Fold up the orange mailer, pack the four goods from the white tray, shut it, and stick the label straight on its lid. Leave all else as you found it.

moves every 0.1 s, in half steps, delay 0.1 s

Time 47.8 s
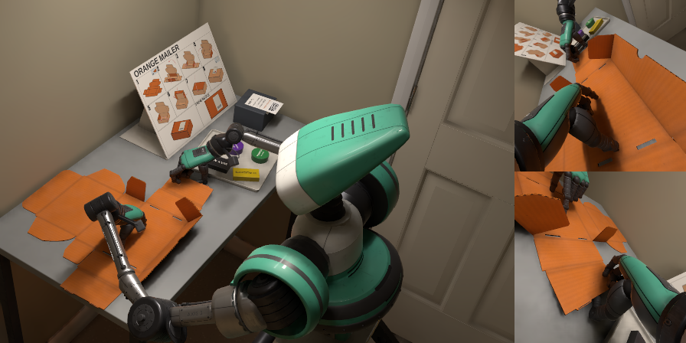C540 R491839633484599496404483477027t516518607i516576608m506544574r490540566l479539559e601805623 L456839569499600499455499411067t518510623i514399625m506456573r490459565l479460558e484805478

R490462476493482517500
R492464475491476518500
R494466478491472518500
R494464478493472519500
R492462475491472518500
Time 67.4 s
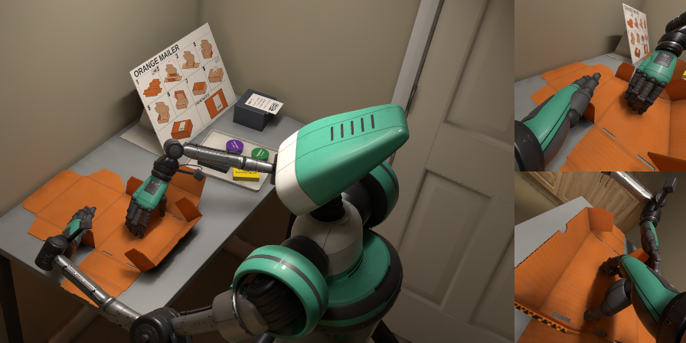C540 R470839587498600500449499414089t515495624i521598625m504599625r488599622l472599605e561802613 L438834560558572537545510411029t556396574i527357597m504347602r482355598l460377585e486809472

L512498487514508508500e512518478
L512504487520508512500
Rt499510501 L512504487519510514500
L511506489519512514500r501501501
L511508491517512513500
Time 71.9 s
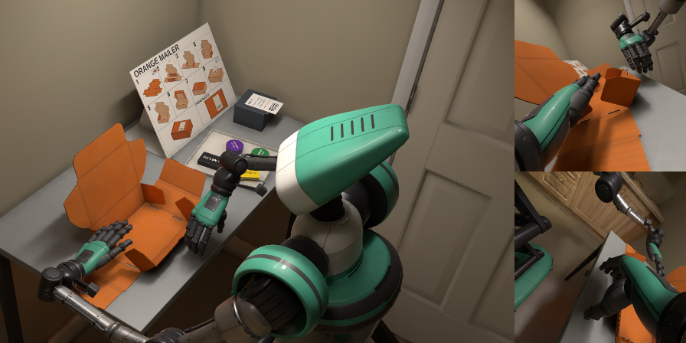C540 R511832567499600501450500413088t515496625i521598625m504598625r488599622l473599605e592805623 L452837544546578542476556421029t556396574i527357597m504347602r482355598l459378585e491816465

R464508517
R461500520498500499500
R462496518
R464496519l499499500 Ll497513511
R471498515 L499528502491498493500
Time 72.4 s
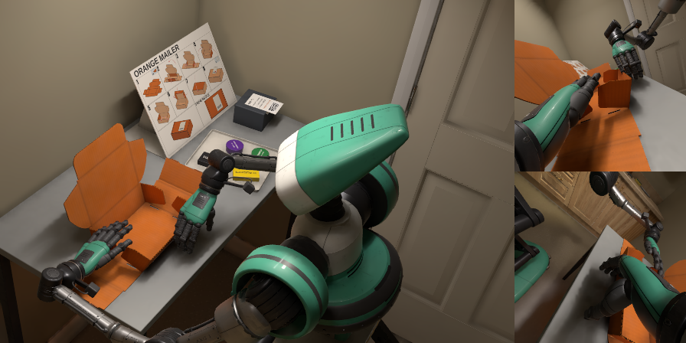C540 R502832572500600500450500413088t515496625i521598625m504598625r488599622l474599605e586805622 L452837544546578542476556421029t556396574i527357597m504347602r482355598l459378586e491816465

R483500508l498498501 L501530502496498501500
Rl498500500 L505532504497498503500
Rl498500501 L505532504498498506500l496511510
L503530505500498506500
L501530504502496507500l497511510
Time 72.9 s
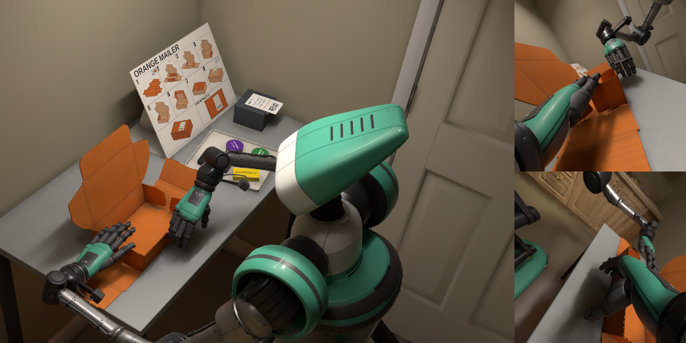C540 R500832572499600500450500413088t515496625i521598625m504598625r488599622l473599605e585805621 L452840545537580548470559425029t556396574i527357597m504347602r482355598l459379587e494819463

L501530504499498504500
Rl498500500 L501532502494498498500l499510509
L499530502
L500528500l499510509
hold
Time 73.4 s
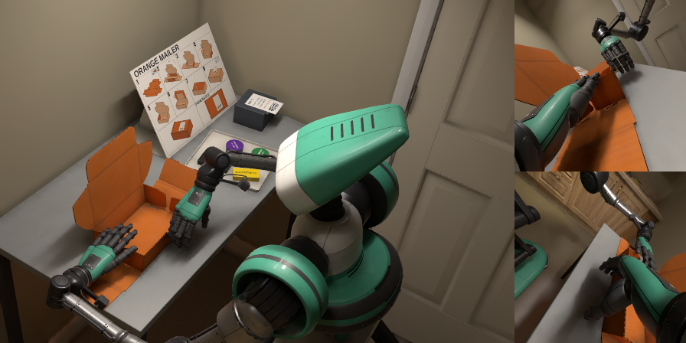C540 R500832572499600500450500413088t515496625i521598625m504598625r488599622l471599605e585805621 L452842546532580552468560427028t555395573i527357597m504347602r482355598l460378586e496820462

Lt501502502l498510509
Ll498510509
Rl500499500
Lt502502503l498510509
R493504504l501499500 Lt500502503
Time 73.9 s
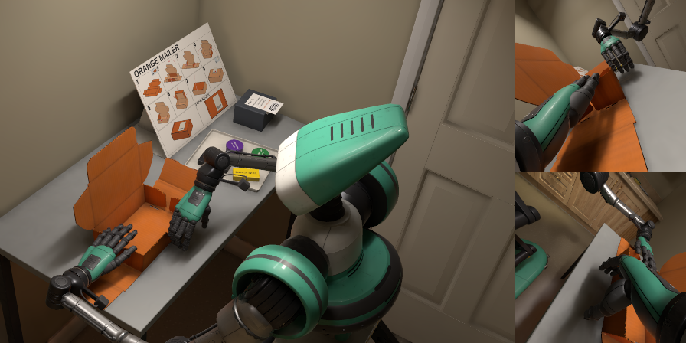C540 R500832572500600500450500413088t515496625i521598625m504598625r488599622l472598605e585805621 L452842546532579551468560427028t554395573i527357597m504347602r482355598l460378586e496820462

Lt501502503l498509508
Rl500503499 Lt504503502l497509508
Lt504502502
Rl499502499
Ri500499500m500499500r500499500l500501499 Lt504503502
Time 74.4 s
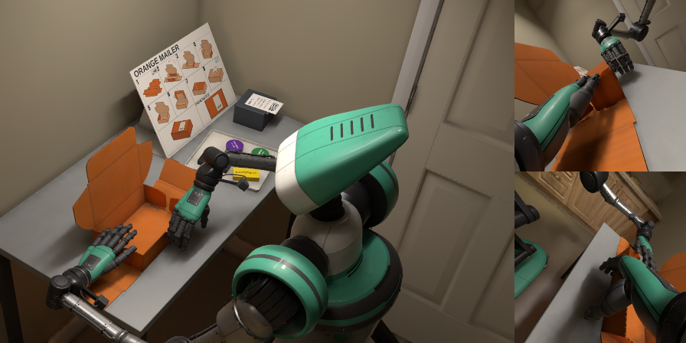C540 R500832573500600500450500413088t515496625i521598625m504598625r488599622l472600604e584805621 L452842546532579551468560427028t553395574i527357597m504347602r482355598l461378585e496820462

R516490525493500502500t500506500i500493500m500493500r500493500l500498501 Lt505503502
R544474558485500508500t500511500i500488500m500488500r500488500l500495503 Lt506504502
R559468581480502511500i500488500m500488500r500488500l500489505
R558472589483504510500t500509499i500495500m500495500r500495500l500494503 Lt505504502l496509509
R550476590486506506500t500503500i500496500m500496500r500495500l500493502 Lt504503503
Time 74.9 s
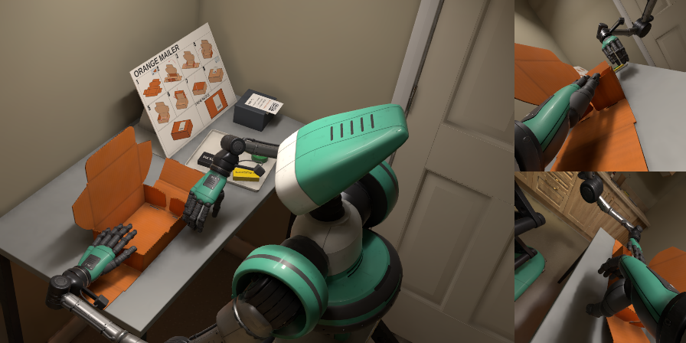C540 R511826588492599488449486415064t515507625i521585625m504586625r488587622l472592608e604800627 L452842546533579551468560427029t555396574i527357597m504347602r482355598l460377585e496820463

R542478595489508503500t500503500r500497500l500494501e575450514 Lt504503503
R541480599491508504500t500503500i500497500 Ll497509509
R541482599491510504500t500499500i500499500l500499500 Lt504503503
R535484599491510504500t500502500i500499500m500499500l500499500 Ll497509508
R522484601493510504500t499500500i500501500
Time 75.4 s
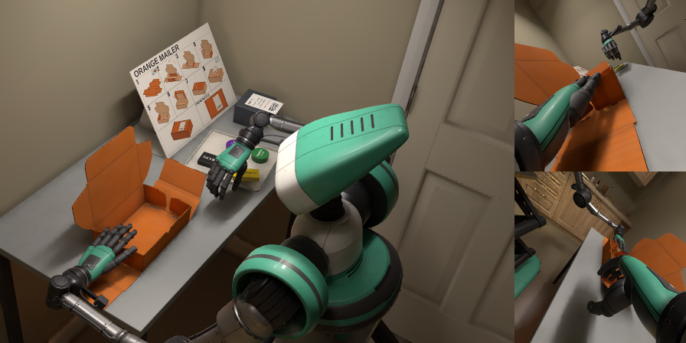C540 R523820613485597480443475422059t515510625i521583625m504584625r488584622l473587609e621787629 L452842546533579551469560427029t556396574i527357597m504347602r482355598l459376584e496820463

R487490594493510504500t500501500 Lt504504503l498509509
R445500580493510504500 Lt503503503l498510509
R417508560493510504500
R406514540492508506500 Ll498511510
R412522511486504513500 Lt503503503
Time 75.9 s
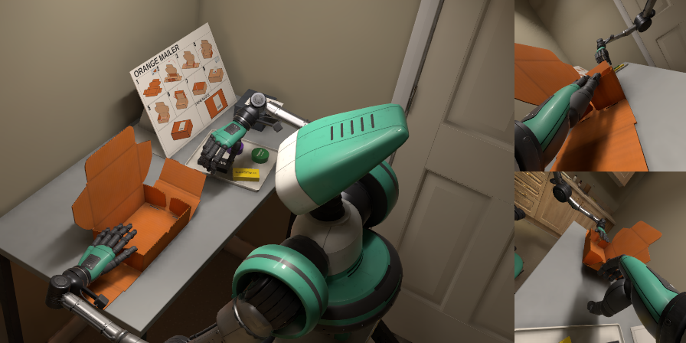C540 R509820633477594474438465430058t515510625i521584625m504583625r488584622l473585609e605796628 L452842546533579551469560427030t556396574i527357597m504347602r482355598l460378585e496820463

R422528481481500517500
R436514460481496516500e455528483 Ll498510510
R451488451487490511500e463512490 Lt503504503
R461474448492486508500
R463472446492486508500m500501500 Lt503503503l499510509
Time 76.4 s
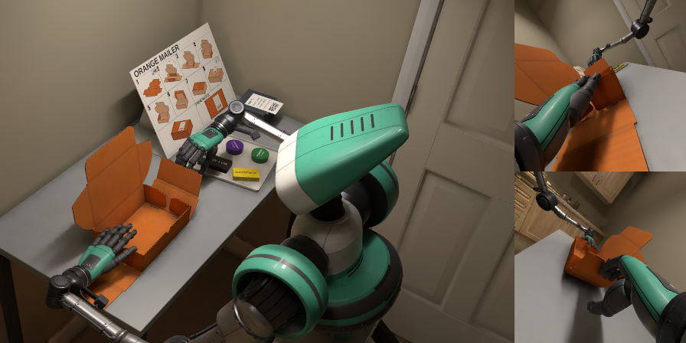C540 R494819622468585459448448432058t515510625i521584625m504583625r488584622l473585609e591802625 L452842546533579551468560427030t555397574i527357597m504347602r482355598l460377585e496820463

R463480446490484506500 Ll499510509
R461490446490484506500 Lt501502503
R460502443492484506500 Lt503503502
R458508441493484504500
R463520446495488503500
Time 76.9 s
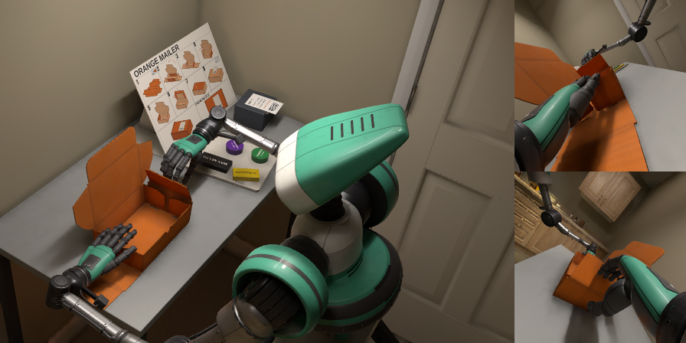C540 R484817606471580447461440430058t515510625i521583625m504584625r488584622l473585609e579805620 L452842546533579551468560427030t555396574i527357597m504347602r482355598l461378586e496820463

R469538454500496500500 Lt504503503l498509508
R480552467500500500500 Lt504503503
R488556484e499514489
R493544494498500499500 Ll497508508
hold
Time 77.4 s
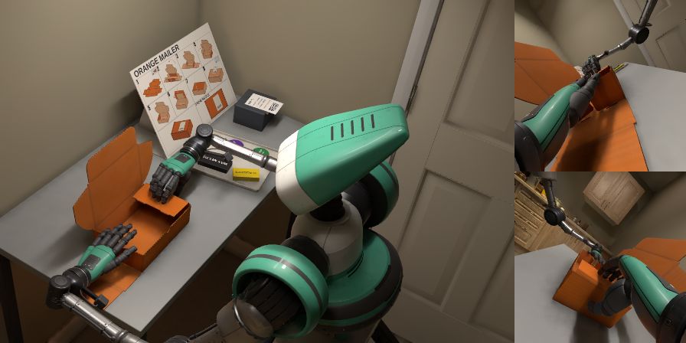C540 R480828599471579446463438430059t515510625i521584625m504584625r488584622l473585609e576809616 L452842546533579551469560427030t555396574i527357597m504347602r482355598l461378586e496820463

R496508501i500499500
Rm499499501
Ri500498500
Ri500499500m499500501r500499500l500499500 Lt503503502
R496504501508500502500t500504500i499500500m500500499r500495500l500495500
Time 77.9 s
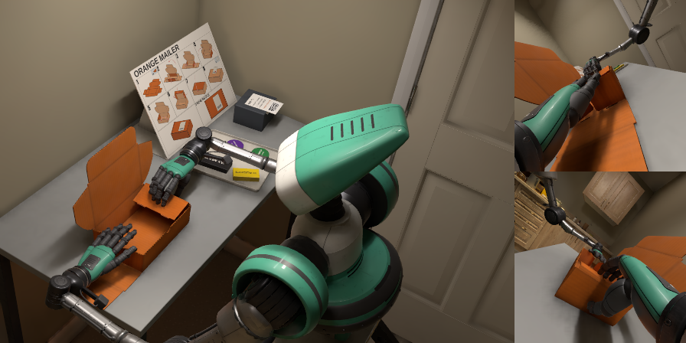C540 R480829599471579445463438430059t515510625i521584625m503584626r488584622l473585609e576809616 L452842546533579551469560427029t555396574i527357597m504347602r482355598l461377585e496820463

R496506501515502506500i500501500 Lt503503502
R496510501518502509500t500504500r500495500l500495500
R493510502520502510500t500504500r499500500l500495500
R493510502522502510500t500504500r500501500l500495500
R495510503522502510500t500504500r500501500l500495500
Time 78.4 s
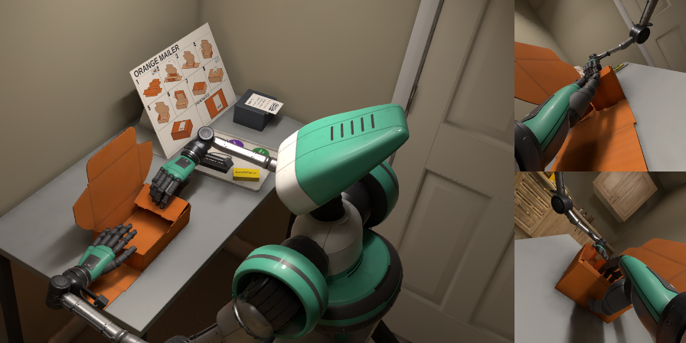C540 R479830599464584460467448421054t515516625i521586625m504584625r487580622l473577609e579809617 L452842546533579551469560427030t555396574i527357597m504347602r482355598l461377585e496820463

R495510503524504511500t500504500i500499500m500500501l500495500 Lt502502503l497509509
R493510502525506513500t500504500l500495500 Lt501502503
R495512503528506518500t500504500i500499500l500495500 Lt499501503
R495514505528506518500t500504500l500495500 Lt499501503
R496510505525506515500t499504500l500495500 Lt499501503l497510509
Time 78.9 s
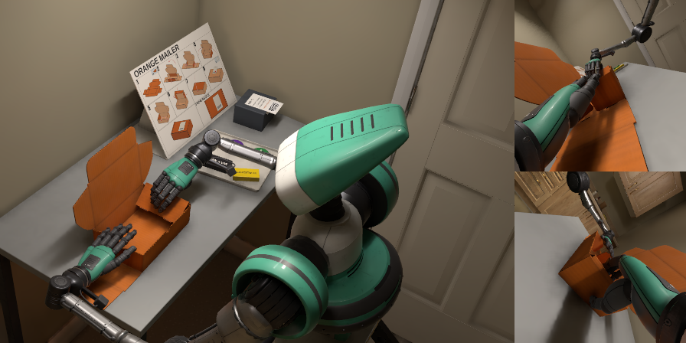C540 R478833601450585483469465411049t516522625i521587625m504585626r488580622l473569609e586810619 L452842546533579551469560427029t552395575i527357597m504347602r482355598l460376584e496820463

R497506503520506512500t499504500l500495500 Lt497501503
R496506505516506509500t500504500l500495500
R496506505514506508500t500504500l500495500 Lt499501502
R496506505514506508500t500504500l500495500 Lt500501502
R497506503514504508500t500504500i500498501l500495500e517496507 Lt501501501
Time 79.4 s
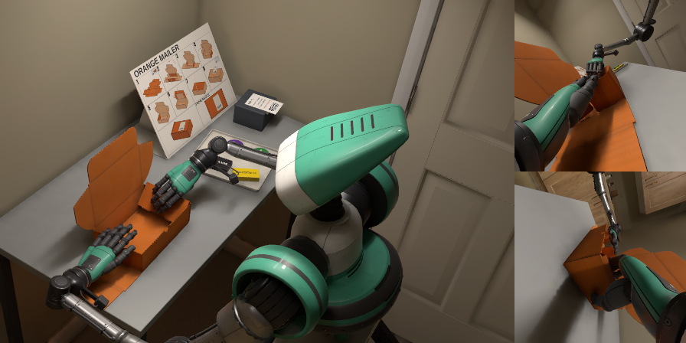C540 R478833602442581500467477408044t515528625i521588625m504584626r488580622l473561609e591810619 L452842546533579551468560427028t548395576i527357597m504347602r482355598l460377585e496820462

R497506503512504508500t500504500l500495500
R496504505509504507500t500503500i500499500l500495500
R498504506507504504500t500503500i500501500l500500499 Lt502501501
R498504506507502504500t500504500l500501499
R498504506503502503500t500504500 Lt502500500
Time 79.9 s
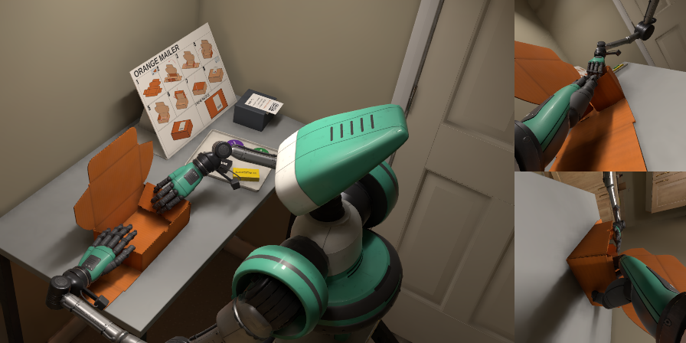C540 R477833603437577509466483407040t515533625i521591625m504584626r488580622l472560609e595809620 L452842546532580551468560427028t548394575i527357597m504347602r482355598l460377585e496820462

R498506506t500504500i500499500
Rt500504500i499500500 Ll497509509
Rt500502500 Lt502501500
Rt501508496i500494500m500496499r500502500l501523500 Lt503502500
Rt502521491i500485501m500492499 Lt505502500
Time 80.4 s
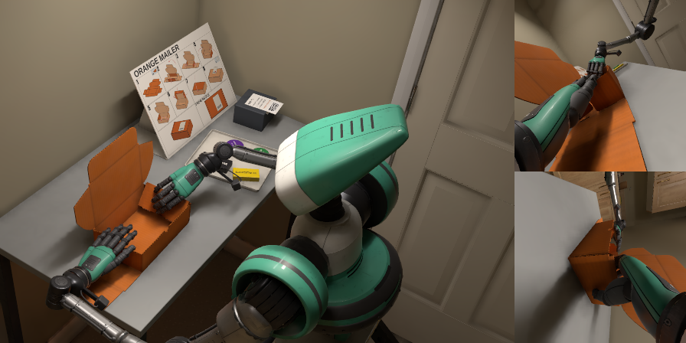C540 R478834604437577510466483408037t515537625i521592625m504585626r488581622l471565610e595810620 L452842546532580551468560427027t549394574i527357597m504347602r482355598l460376584e496820462

R498504501t504531484i500479500m501489498l501520499
Rt503525488i500484500r500498500 Lt503501501l497511510
Rt503520489i500489499m500493498r500497500l500501500 Lt502501502
L500522500t500501502l497511510
Rt503522489i499487498m500491498r500495499l500497501 Ll497511510
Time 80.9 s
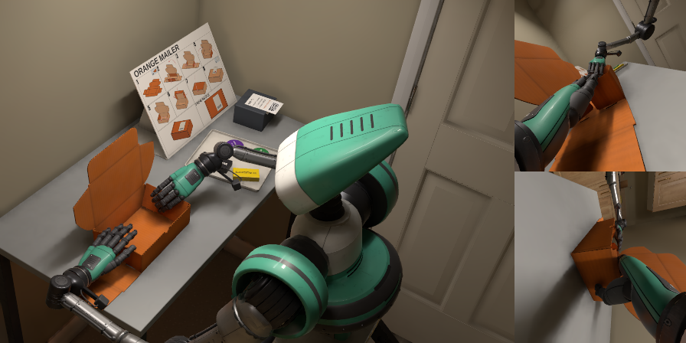C540 R478834605437577510465484408018t516546621i521581626m504578624r488580622l472584609e596809620 L452842546532580551468560427028t551394574i527357597m504347602r482355598l460377585e496820463

Rr500495499 Lt499501502
R495496495l500499500 Lt501502502
R495490495t503523488i500488498m500492498r500499500
R495490495r500501501
Rr500502501l500499500 Lt501501502
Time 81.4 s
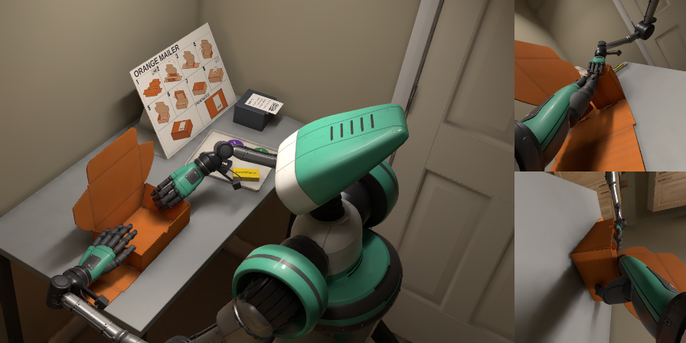C540 R478833605437577511465484408016t515547621i521579625m504576624r488576621l472582609e595809621 L452842546532580551468560427028t550395574i527357597m504347602r482355598l460378585e496820462

Rt503523488 Ll498510510
hold
L500524500491500493500
hold
hold
